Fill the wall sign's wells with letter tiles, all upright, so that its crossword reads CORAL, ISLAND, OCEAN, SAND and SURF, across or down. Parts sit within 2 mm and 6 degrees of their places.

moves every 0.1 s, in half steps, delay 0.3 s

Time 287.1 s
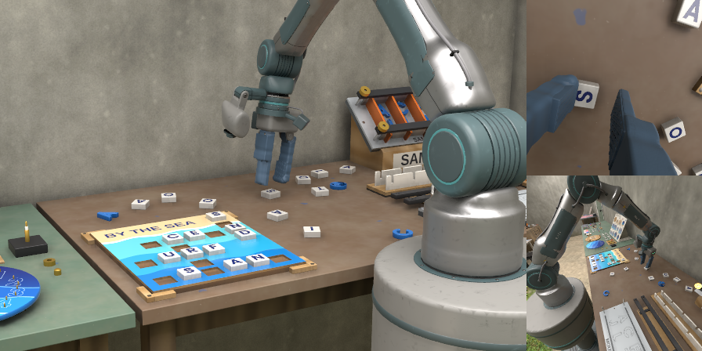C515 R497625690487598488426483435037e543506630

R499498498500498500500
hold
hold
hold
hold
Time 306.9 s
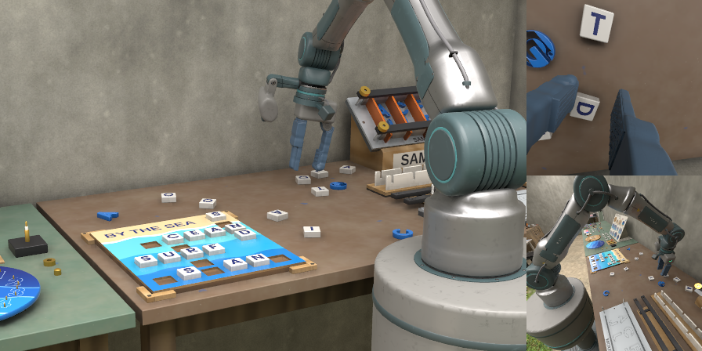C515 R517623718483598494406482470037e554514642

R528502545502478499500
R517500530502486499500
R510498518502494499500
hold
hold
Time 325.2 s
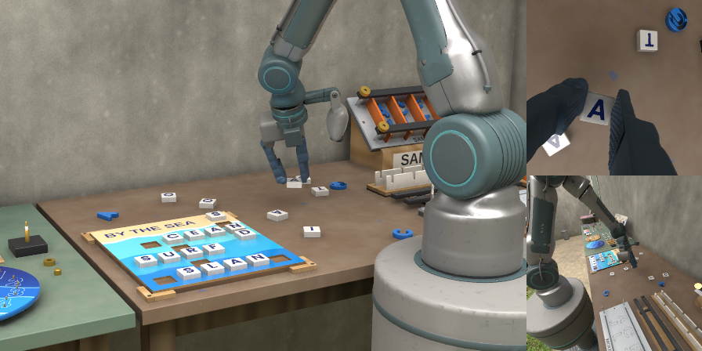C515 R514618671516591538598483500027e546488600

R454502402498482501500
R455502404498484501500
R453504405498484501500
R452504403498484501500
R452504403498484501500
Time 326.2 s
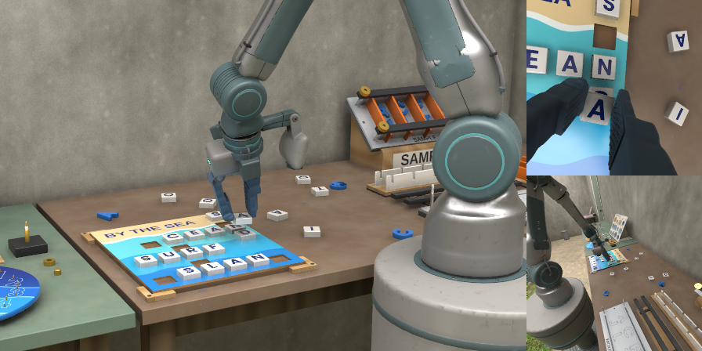C515 R488620616503591541593482532027e539484575

R464510426498488501500
R471510443498490501500
R480506463498494501500
R491504480498496501500
R498502490
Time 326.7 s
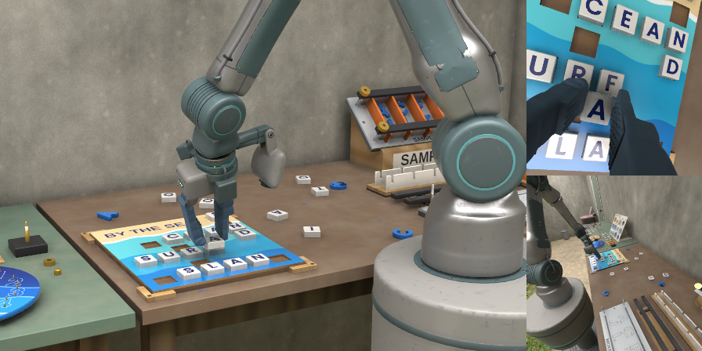C515 R477622594498591541588482544027e533487566

hold
hold
hold
hold
hold
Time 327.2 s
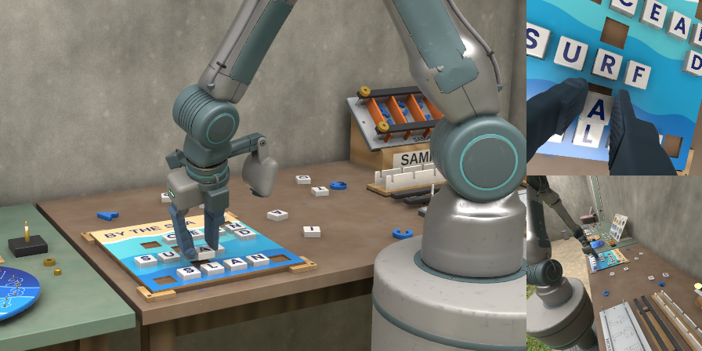C515 R474623590497591540587482546027e532487565

R503498503
hold
hold
R503496501
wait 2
R501498502
R498500505499500498500
R497504508
R499506507501500497500
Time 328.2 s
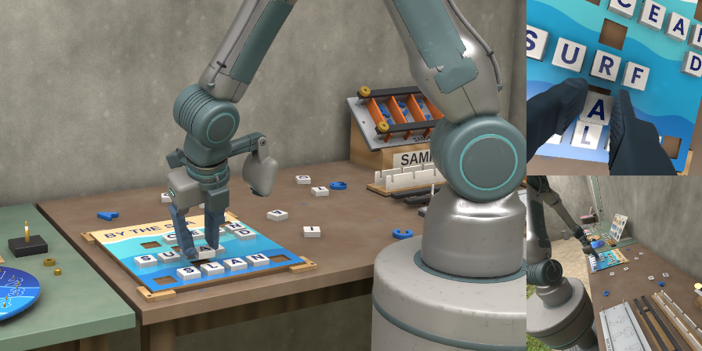C515 R474623591497591540587482546027e532487565

R502508504
R503510501
R502510499
R502508499
R504506500
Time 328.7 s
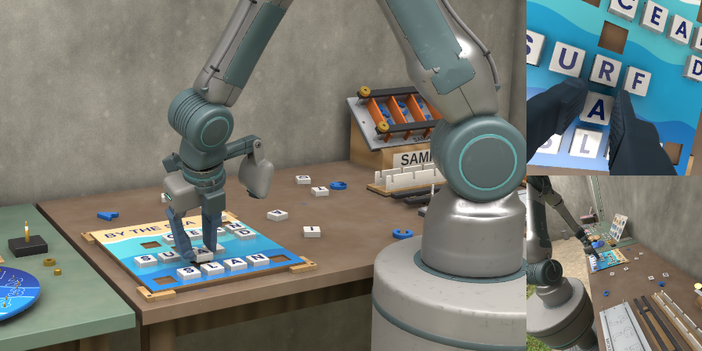C515 R474626592499591541586481546027e529489566

R504506500
hold
hold
hold
hold
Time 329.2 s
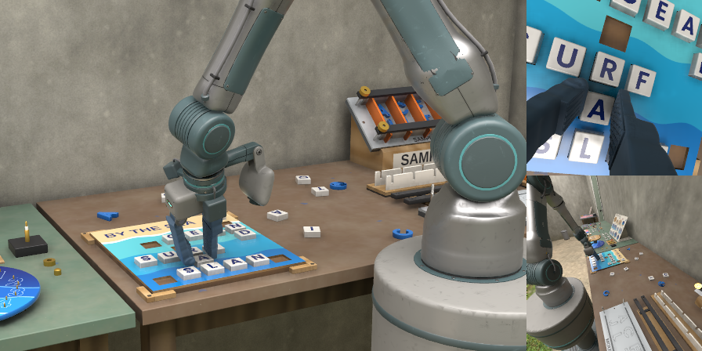C515 R474628592499591541587481546027e527490566

R502496499500500500510
R502496499500500500505
hold
R503498501
hold
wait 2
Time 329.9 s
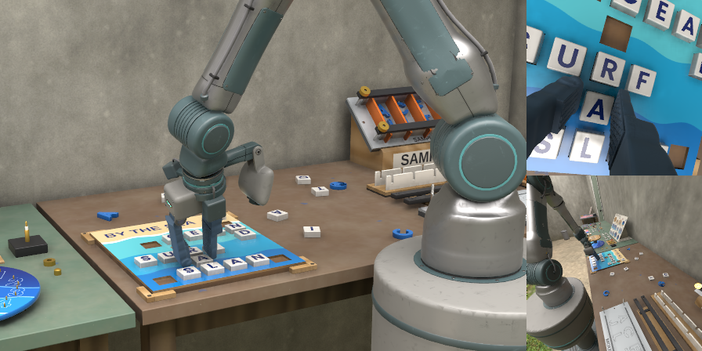C515 R474628592499591541586481546032e527490566

R502484499
R503470501
R504472514498504501500
R502482530496508500504
R501486554493514499500
R501482574492518497500
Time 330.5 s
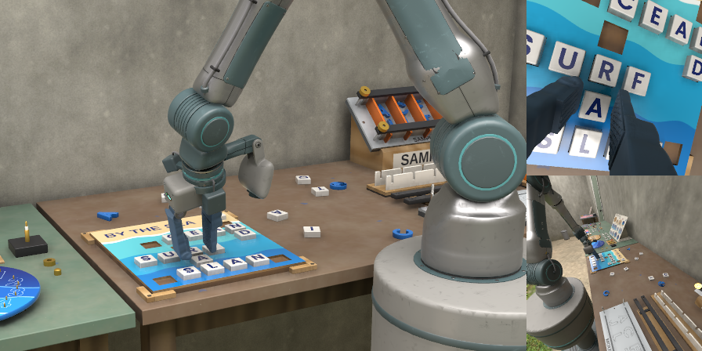C515 R474624592499591541587481546032e529489566

R503484588489522496500
R501488593489524496500
R501492598490524498500
R501494600490524498500
R501496600488524498500
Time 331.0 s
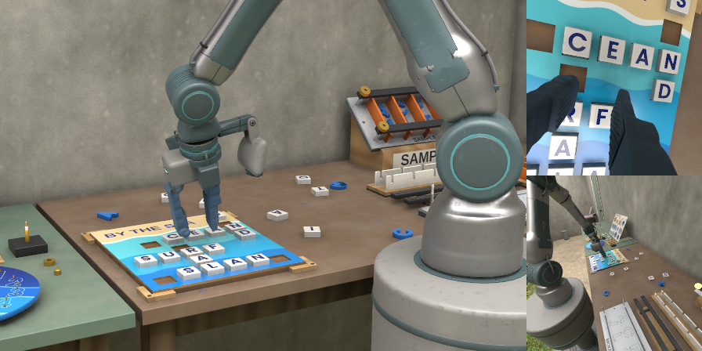C515 R474621613508595531593481531036e530489578

R501498598488526498500
R501500600488526498500
R501502600489524500500
R499506598489524500500
R500508596489524500500
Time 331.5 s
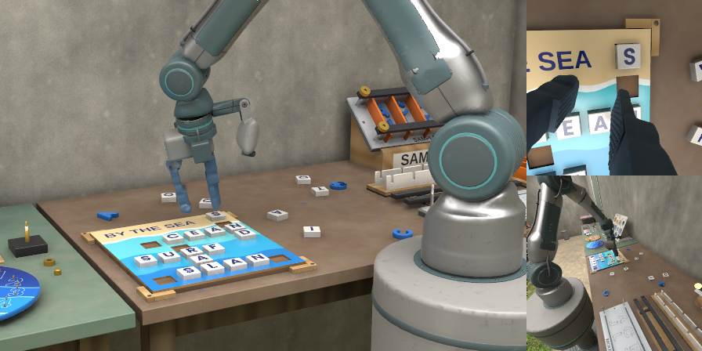C515 R473620640516597517598482511036e526495595

R499512594489524500500
R500512587492522501500
R501510574494518502500
R501506558494514502500
R501504539496510502500
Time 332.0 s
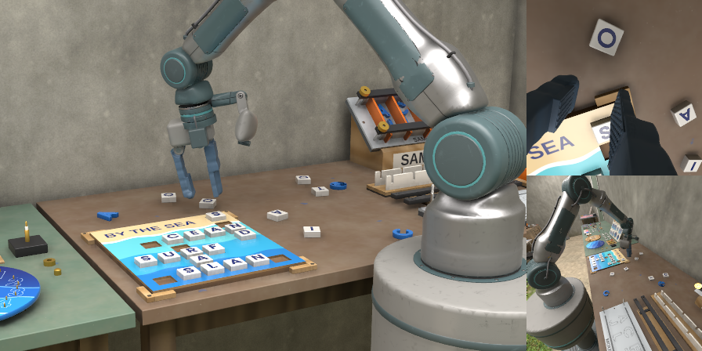C515 R473623666518598502598482491036e522507613

R501502522498506501500
hold
hold
hold
hold
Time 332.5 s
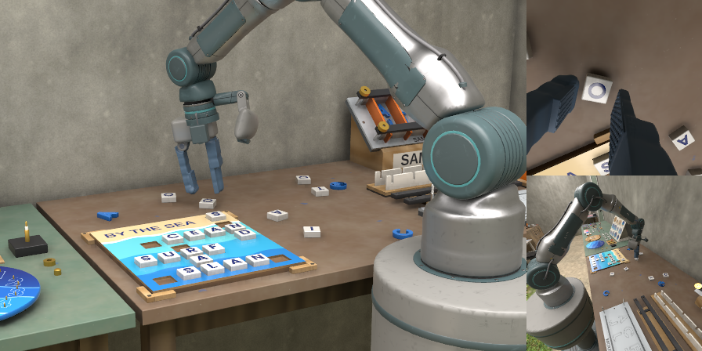C515 R473625676517598497597483483036e521513621

R500498500
R499498498
hold
hold
hold
R501508497
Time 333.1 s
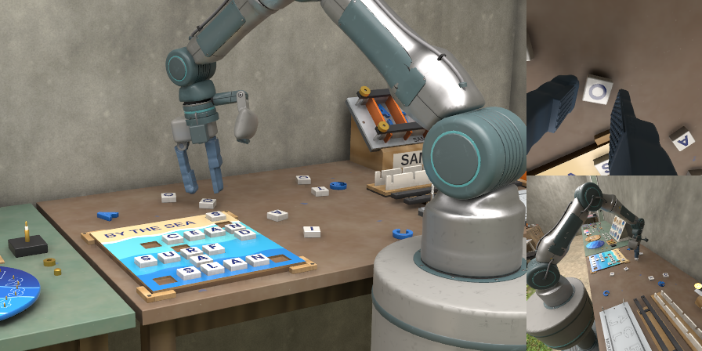C515 R473625675517598497597483483036e521513620

R501520497
R501526497
R502522499
R504516498
R502508499
hold
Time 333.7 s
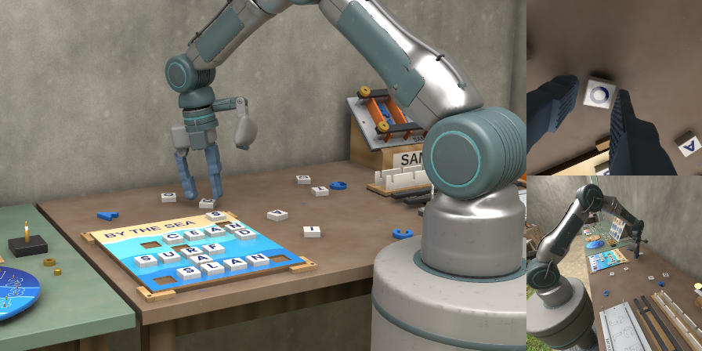C515 R472630675517598497597483483036e520516622

hold
R502496499500500500463
hold
hold
hold
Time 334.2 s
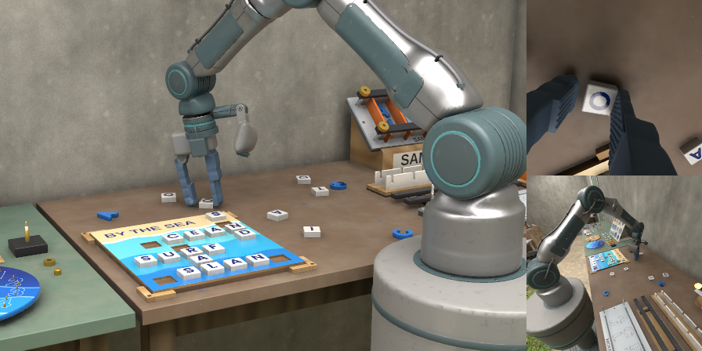C515 R473631675517598497597483483036e519516622

hold
hold
R502484499
R501470497
R497468488500504500500
R493474475500508500500
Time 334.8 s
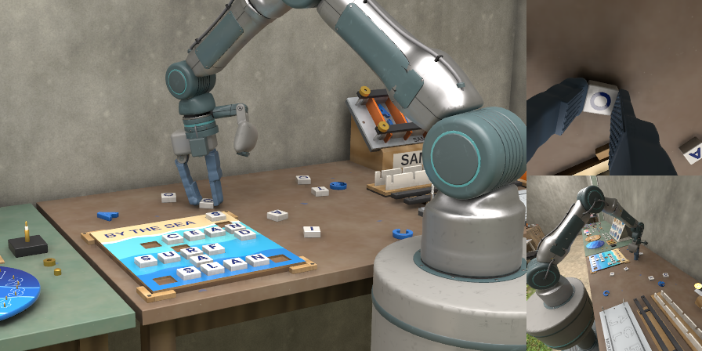C515 R473631675517598497597482483028e520516622

R488478451500518500500
R480476428500526500500
R476476413500530500500
R471476408500534500500
R472482405498536501500
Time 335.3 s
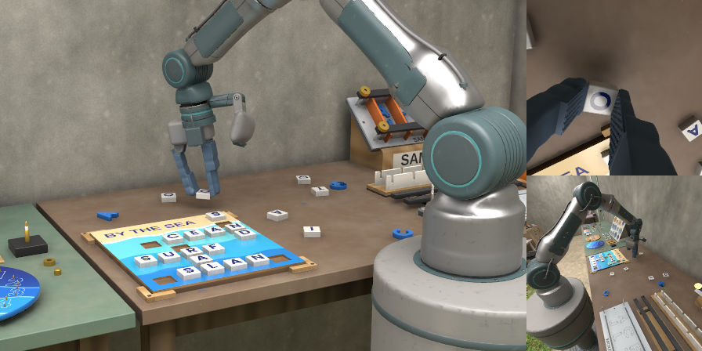C515 R470624668517598496595483474028e520510616

R472488403498536501500
R470494404498536501500
R470498404498536501500
R471502406498536501500
R471504406498536501500
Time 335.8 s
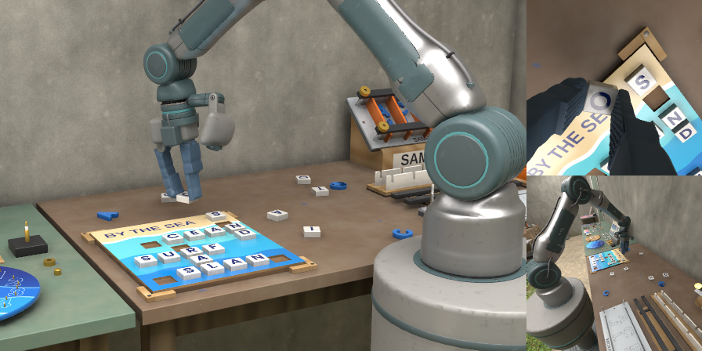C515 R462620643514599491582483445028e519504604

R472506410498534501500
R473508416498532501500
R478512429498526501500
R483514444498522501500
R491510463498514501500
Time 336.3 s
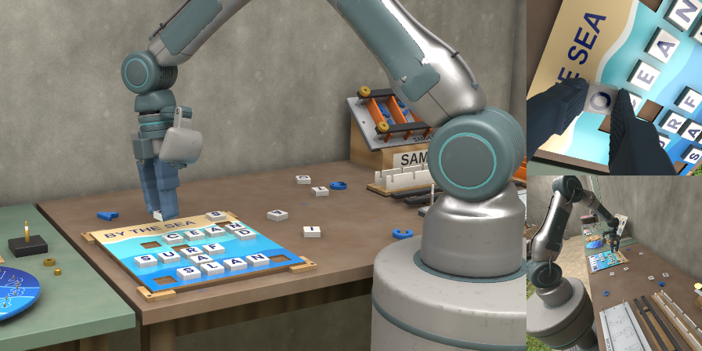C515 R453622618511599487560483421028e516502593

R496504480500508500500
R501500491
hold
hold
hold
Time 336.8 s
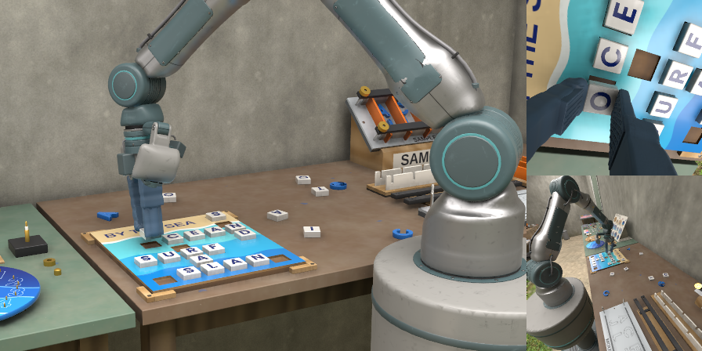C515 R450625606509598485547483413028e514503590

hold
hold
R503496501
hold
hold
R503498501
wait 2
R504502498499500503500
R504508498497500503500
R502510499
R500510500
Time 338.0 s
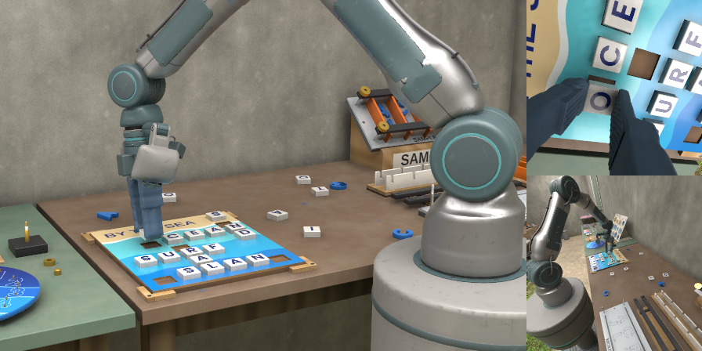C515 R450625607509598485547482414028e514503590

R502510499
R502508499
R503506501
R503504501
hold
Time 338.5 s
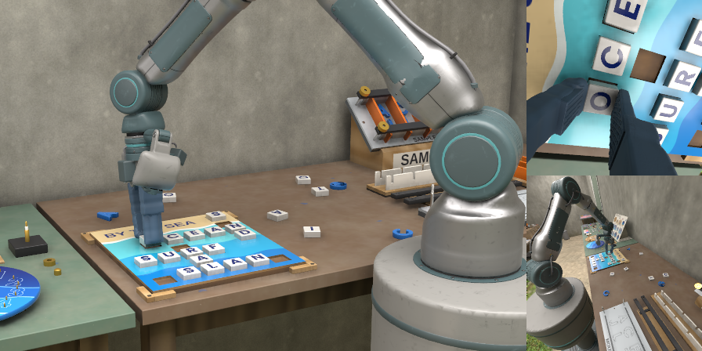C515 R450629606508598484547482414028e513504591

hold
R504498498
R504498498500500500510
R502496499500500500504
hold
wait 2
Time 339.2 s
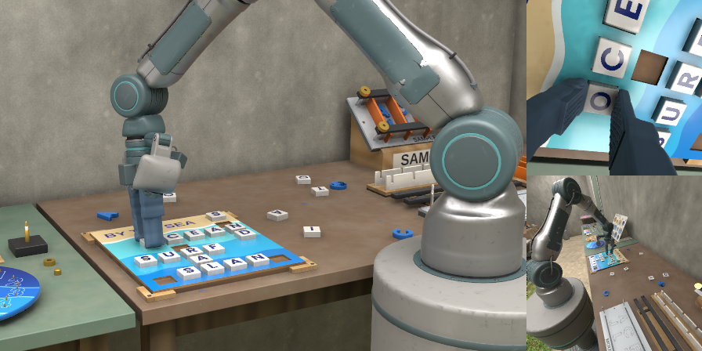C515 R450629606508598484547482414032e512504591

hold
R503484501
R503470503
R504470514500502500500
R502482530500506500505
R500484555500508500500
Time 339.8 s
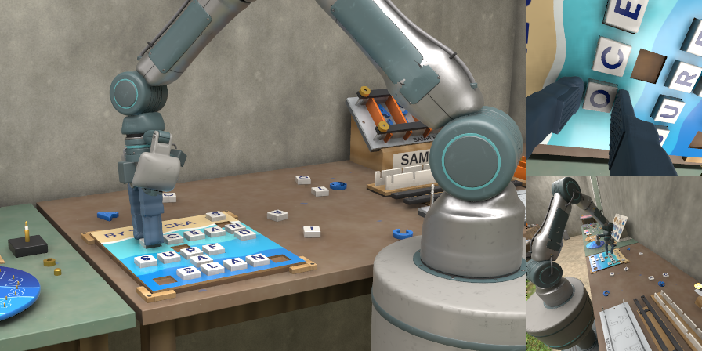C515 R450628607508598484547482414032e513504591

R502482575500510500500
R502482591500512500500
R501486598500512500500
R498492603502512499500
R499496605502512499500
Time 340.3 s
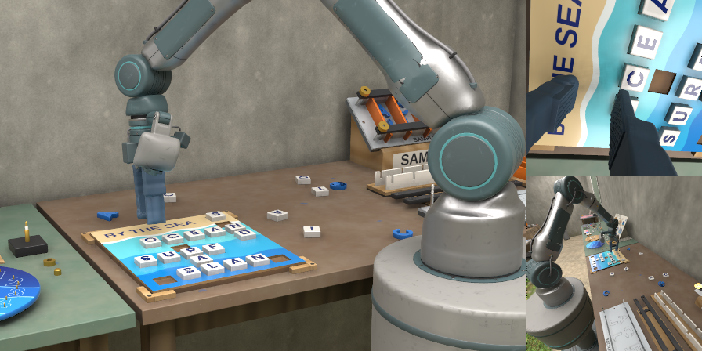C515 R450622623507598483540482410037e515505598

R501498604503514501500
R501500604503514501500
R500504602502514499500
R500508600502512499500
R499508598503512501500
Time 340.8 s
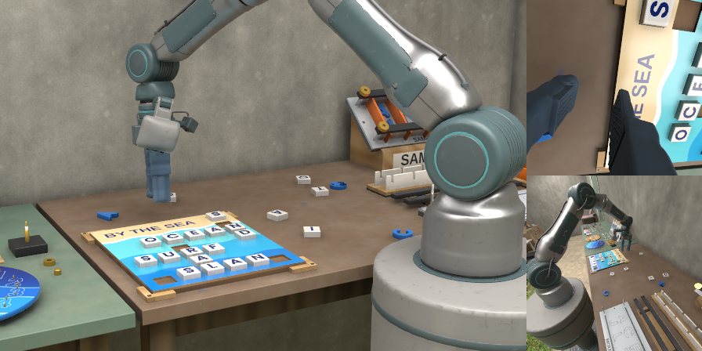C515 R449621651505598483529482406037e514514613

R500508591503512501500
R501508578500510500500
R501506563500508500500
R500504541503506501500
R501502522
